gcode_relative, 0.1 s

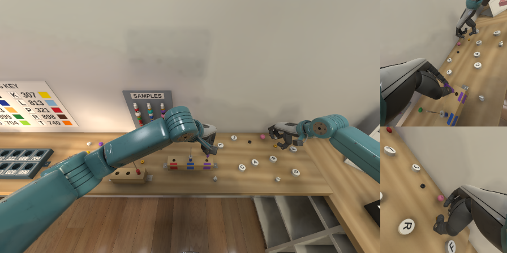R 551 -379 34, 0 0 -100, 96 28 0, 14, tips 17 26 107, 17 67 108, 7 43 74. L 455 -66 111, -8 -12 -99, -86 50 1, 0, tips 15 -36 124, 16 -57 125, 7 -45 64. Base. Head 0 45. Camera 135 0 549, 71 0 -71, 0 -100 0

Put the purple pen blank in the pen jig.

T1 G91 G1 X2.8 Y-8.7 Z-2.5 A-0.1 B-0.4 C-1.9 S14.3
T2 G91 G1 X0.0 Y0.0 Z0.0 A0.0 B0.0 C0.0 S0.0
